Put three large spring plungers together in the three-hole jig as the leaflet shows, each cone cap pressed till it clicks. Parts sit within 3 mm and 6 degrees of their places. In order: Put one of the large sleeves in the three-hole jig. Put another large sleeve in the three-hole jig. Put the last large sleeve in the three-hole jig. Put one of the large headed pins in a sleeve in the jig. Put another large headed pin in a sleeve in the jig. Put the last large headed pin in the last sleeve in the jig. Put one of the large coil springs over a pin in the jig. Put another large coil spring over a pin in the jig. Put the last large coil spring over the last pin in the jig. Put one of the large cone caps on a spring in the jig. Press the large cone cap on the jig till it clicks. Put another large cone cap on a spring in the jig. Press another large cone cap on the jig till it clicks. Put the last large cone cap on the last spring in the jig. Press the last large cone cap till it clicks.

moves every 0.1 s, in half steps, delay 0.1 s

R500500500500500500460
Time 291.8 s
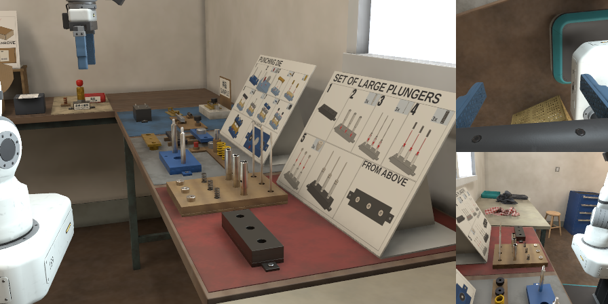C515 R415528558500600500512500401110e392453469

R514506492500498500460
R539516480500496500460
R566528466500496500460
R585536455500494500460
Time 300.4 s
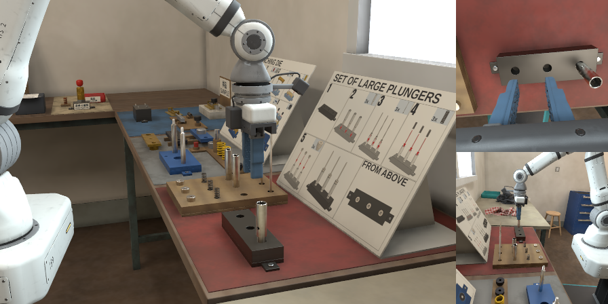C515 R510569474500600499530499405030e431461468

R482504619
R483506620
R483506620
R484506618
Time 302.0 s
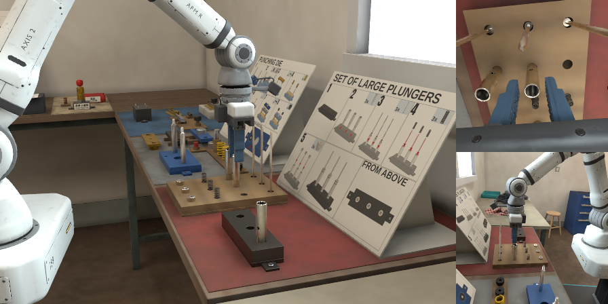C515 R503579526500600500530500405030e436467489

R500506500
hold
R500500500500500500470
hold
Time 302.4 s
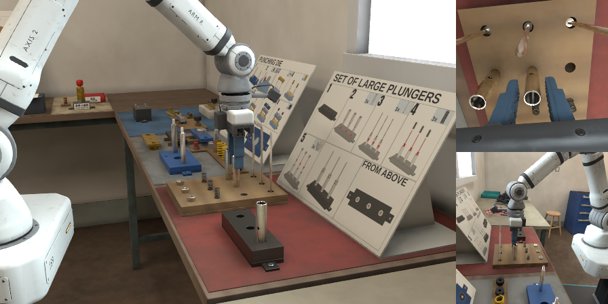C515 R503581526500600500530500405030e437468490

hold
hold
hold
hold
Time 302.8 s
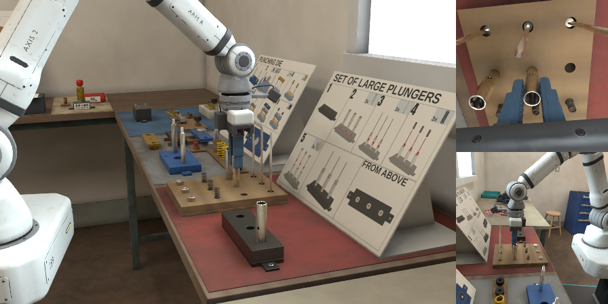C515 R503581526500600500530500405018e437468490

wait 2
R500472500
R500446493
R502432463
R506444428
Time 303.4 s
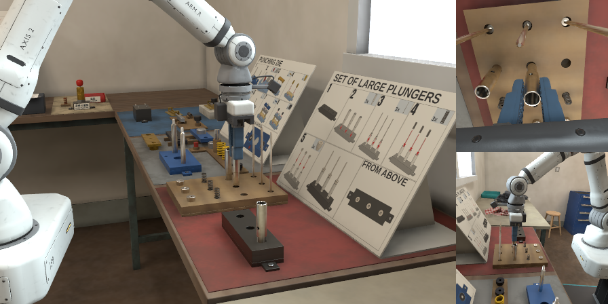C515 R503575525500600500530500405017e435466488

R511466400
R513484390
R512496384
R512498384
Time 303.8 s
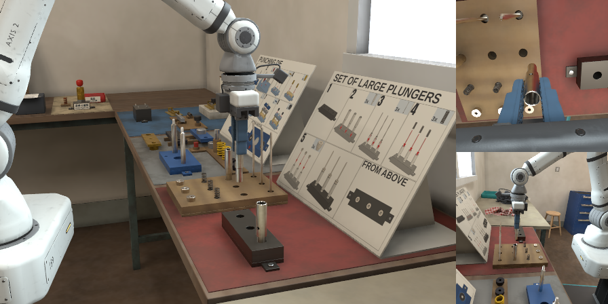C515 R505568505500600501530501405017e430462479

R512500384
R512500384
R512500384
R511500389
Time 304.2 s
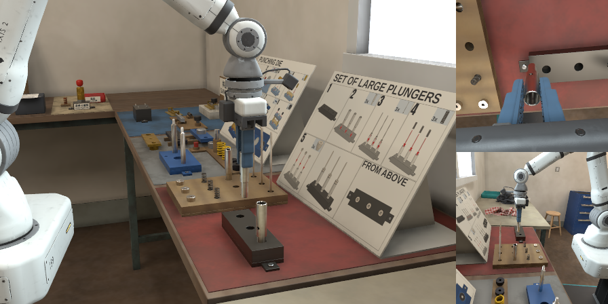C515 R507568481500600501530501405017e429461471

R508500408
R506500431
R505500463
hold
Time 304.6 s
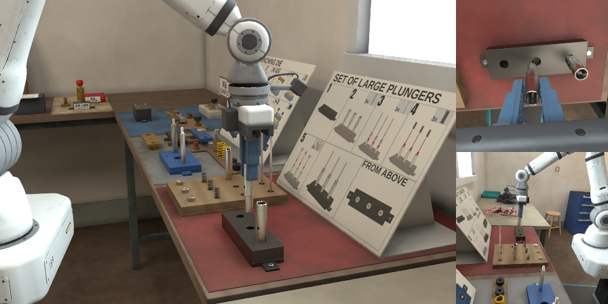C515 R509568464500600501530501405017e429461465

R500500500
hold
R500502500
R500520500
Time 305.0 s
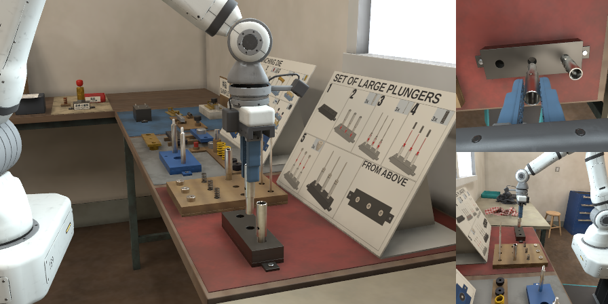C515 R509569463500600500530500405017e430461464

R500538500
R500542500
R502534501
R500532500
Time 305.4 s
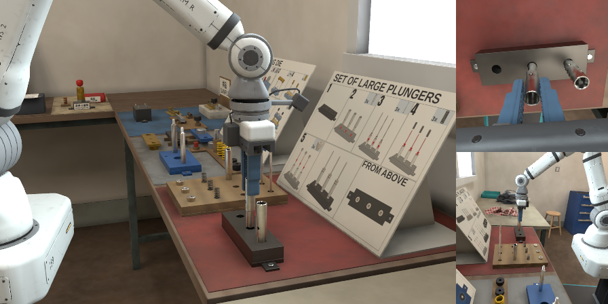C515 R509575463500600500530500405017e433462464

R500534500
R500524500
hold
hold
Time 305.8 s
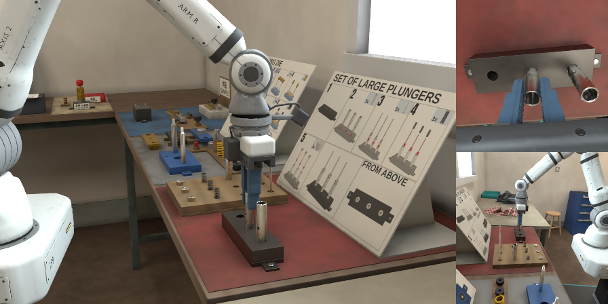C515 R509581463500600500530500405018e436464464

R500500500500500500513
hold
hold
hold
R500496500
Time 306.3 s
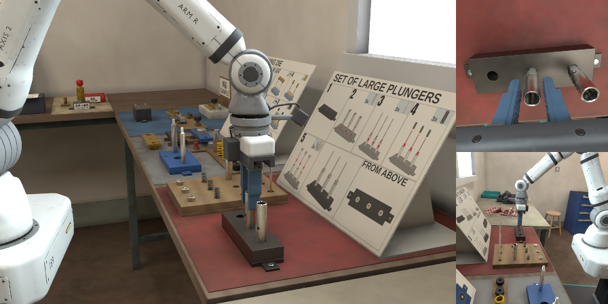C515 R509581463500600500530500405030e437464464

R500472500
R498444506
R494436536
R488448571
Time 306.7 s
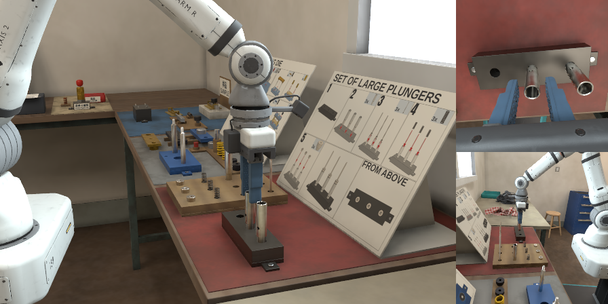C515 R509576464500600500530500405031e433463464

R486472597
R484490611
R483504617
R483506620
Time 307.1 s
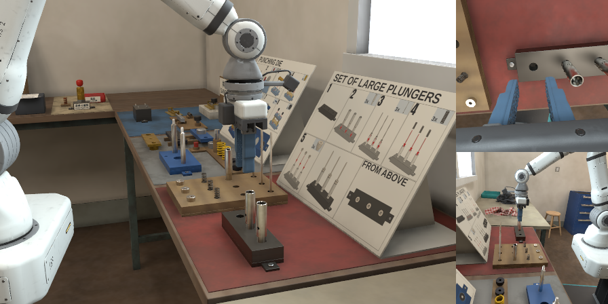C515 R507569481500600500530500405031e428460470

R483506620
R483506620
R482506619
R483506617
